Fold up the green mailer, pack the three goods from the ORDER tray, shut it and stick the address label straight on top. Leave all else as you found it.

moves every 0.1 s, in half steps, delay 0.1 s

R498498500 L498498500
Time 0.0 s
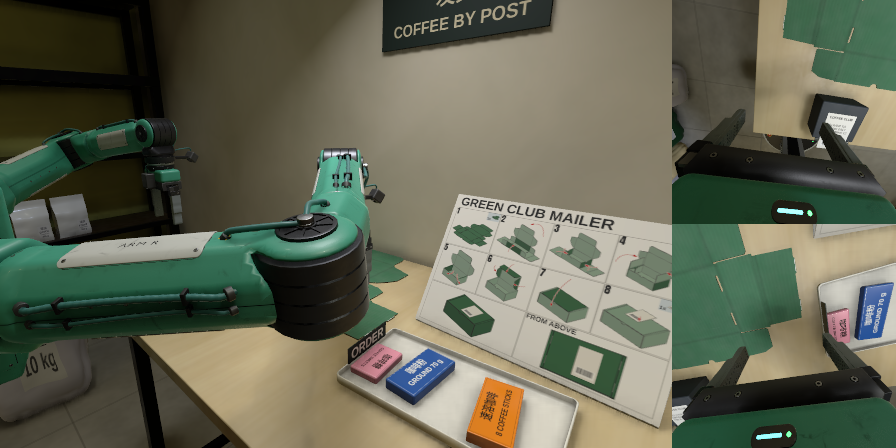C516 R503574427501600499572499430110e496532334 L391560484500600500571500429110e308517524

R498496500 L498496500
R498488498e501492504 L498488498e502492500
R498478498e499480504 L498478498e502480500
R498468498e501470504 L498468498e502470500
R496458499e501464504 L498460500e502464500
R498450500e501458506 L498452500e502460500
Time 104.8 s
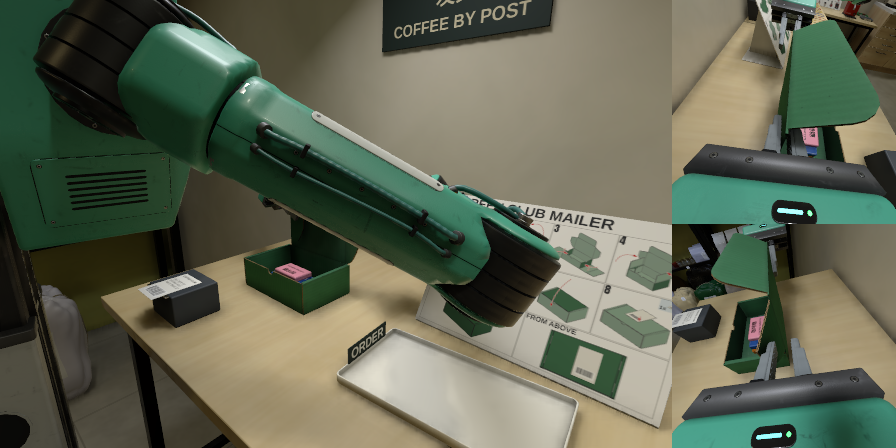C516 R514563467438550560570502571032e541533340 L475564502560550438429498430009e358495542

R429498523
R433498543498500498489
R445498555498498498470
R466496551
R479496537500500500487
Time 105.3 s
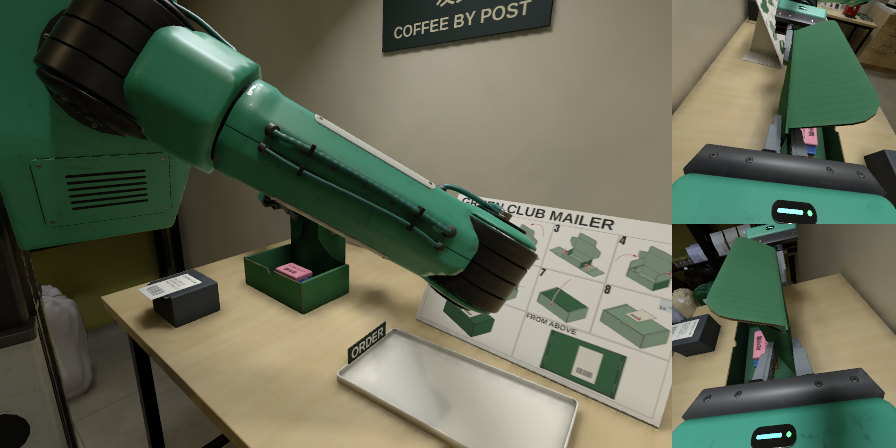C516 R499563477438550560570502571022e540535349 L475564503561550438429498429009e357495542

R492496519
R497496506500500500494
R500498500500500500494
R500498502500500500495
hold
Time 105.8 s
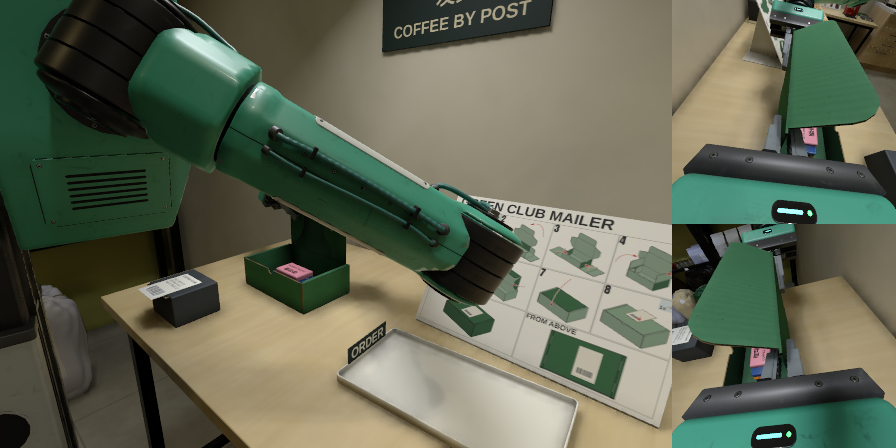C516 R497563481437550559570502572009e539535354 L475563502561550438429498429009e358495542

hold
hold
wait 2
R500496498502504500527 L500496498500498500527
R505492493502504500530 L493492503500498500530
R521484473 L474482518
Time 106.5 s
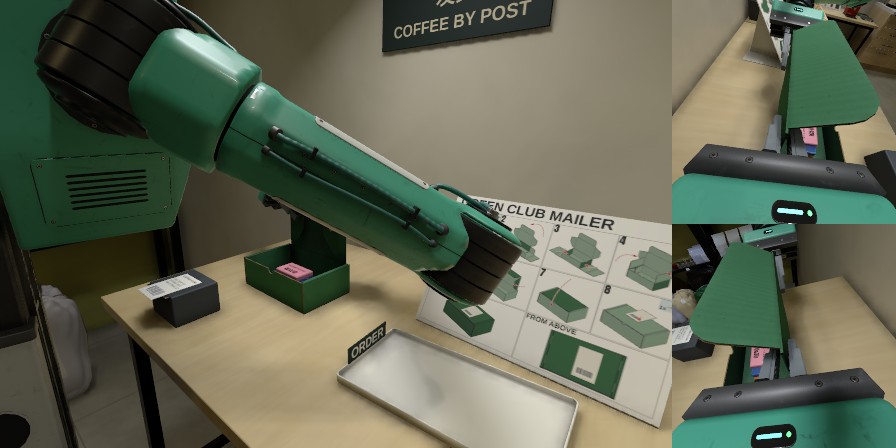C516 R498563481437550559569502572024e539535355 L475563503561550438429498429018e358495542

R535474454500502500507e516480458 L453474532500498500513
R544466441 L439468544
R548460438498500498504 L438470549502500500484
R540450448490500490500 L456496553505500505500
R527436464481498480504 L482526552511502508476
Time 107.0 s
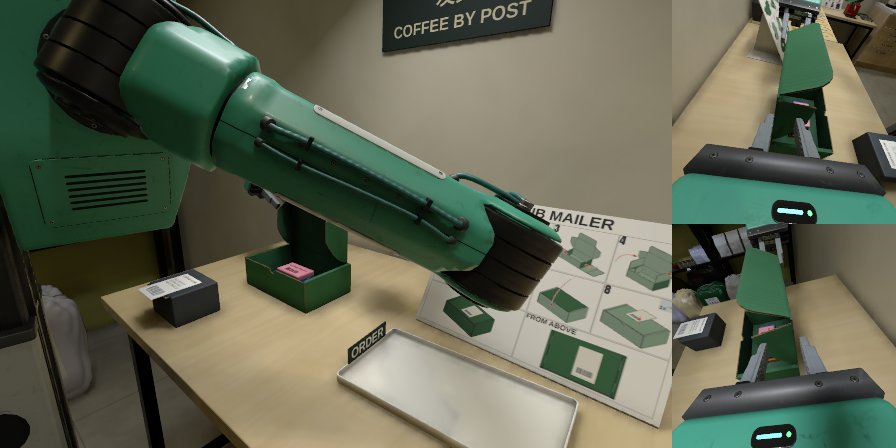C516 R508555468439552559570502571046e543531343 L462557514561551440430499428026e344491538

R511418484469498468500 L510560547514504511500e544506516
R498408500459498458500 L529584530512504510494
R478416518458500454500e527370605 L545590496506508503500
R459434535461500456500e507382627 L554590463498512498500
R443460553466498465500e486410640 L559584448495516493500e585580504
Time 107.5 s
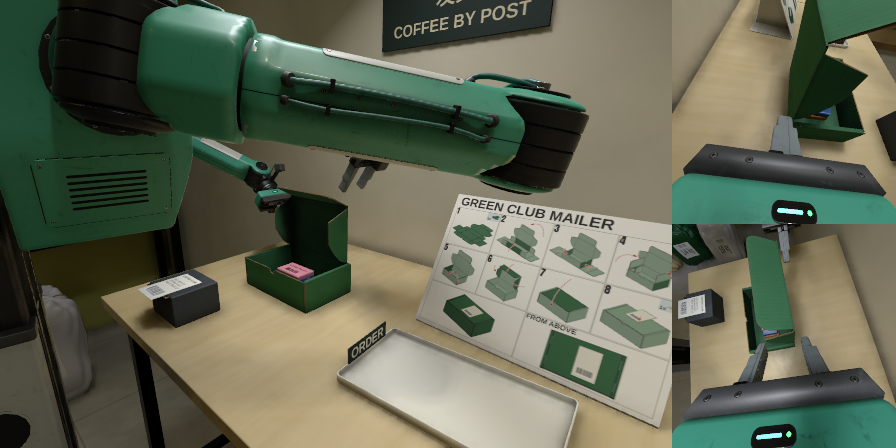C516 R508535468463585537570500571050e552503354 L468576520554559440426500433000e355495541

R431484566473500473500 L555576443493516493500e571596491
R426498572476500475500 L541558445491516492500e552590483
R424498571478500476500 L526534450489516492500
R424498571478500478500 L510516469
R426498570478500478500
